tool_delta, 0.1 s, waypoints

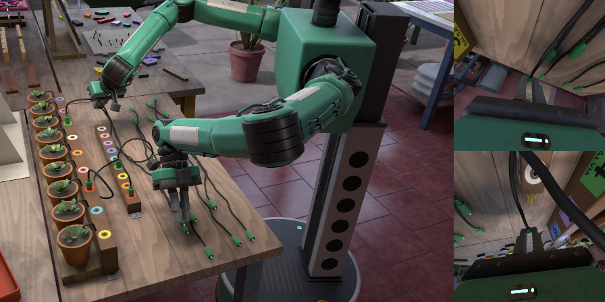R -377 724 1375, -44 79 42, -79 -12 -59, 12. L -51 730 834, 20 76 -62, 83 20 51, 12. Camera 803, 4 54 84, 100 -8 0

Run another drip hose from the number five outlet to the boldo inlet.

R494504469500512515488 L490490475510507486488
